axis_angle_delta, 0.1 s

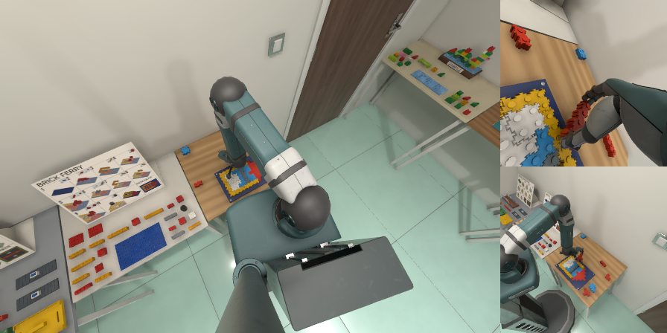R 475 150 68, 13 -18 -98, 81 58 0, 83, tips 18 -3 124, 22 96 126, 4 94 125. Base. Camera -2 157 994, 40 -11 -91, -27 -96 0

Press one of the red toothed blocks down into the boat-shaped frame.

position: -2.4 -4.9 0.0; rotation: -0.11 0.03 -0.99 4.5; gripper: 6.8; thumb: -0.1 1.3 0.1; index: 0.0 -0.2 0.0; middle: 0.1 -1.0 0.0
base: 0.0 0.0 0.0
